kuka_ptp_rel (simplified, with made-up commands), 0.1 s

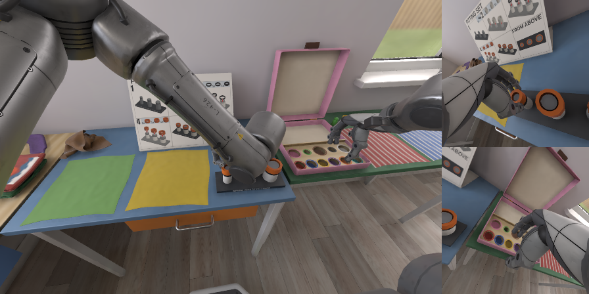R joints 118 118 -111 128 -101 62 -134, 444 -421 917, 0 0 -100, 99 -17 0, 60, tips 12 13 134, 26 89 135, 7 89 136, -11 44 71. L joints 124 18 -104 122 89 -80 159, 481 -85 843, 0 0 -100, -82 -57 0, 29, tips 15 -28 134, 28 -71 135, 8 -74 135, -11 -44 64. Torso joints 544. Base. Head -8 42. Camera 136 -14 1250, 74 -10 -67, -14 -99 0

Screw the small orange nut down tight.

R: PTP_REL {A1 0.01, A2 -0.06, A3 0.01, A4 0.01, A5 -0.01, A6 0.03, A7 0.07}
L: PTP_REL {A1 -0.63, A2 1.89, A3 -0.99, A4 2.69, A5 -5.88, A6 2.21, A7 -4.00}
L: GRIP(14.1)
